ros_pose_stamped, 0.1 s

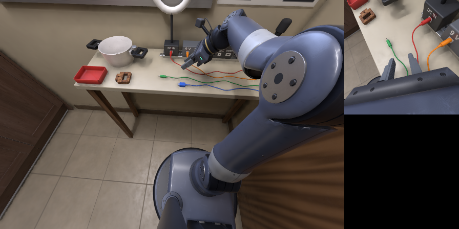R 490 137 878, 20 63 -75, 96 -29 0, 35. Base. Camera 8 159 1228, 51 4 -86, 8 -100 0
pose: {position: {x: 0.4902, y: 0.1370, z: 0.8785}, orientation: {x: -0.753, y: -0.557, z: -0.283, w: 0.207}}
gripper: {position: 0.0354}
base: {forward: 0.0000, left: 0.0000, turn_left: 0.000}

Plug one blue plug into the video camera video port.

pose: {position: {x: 0.4639, y: 0.1378, z: 0.8690}, orientation: {x: -0.708, y: -0.613, z: -0.262, w: 0.231}}
base: {forward: 0.0001, left: 0.0000, turn_left: 0.000}
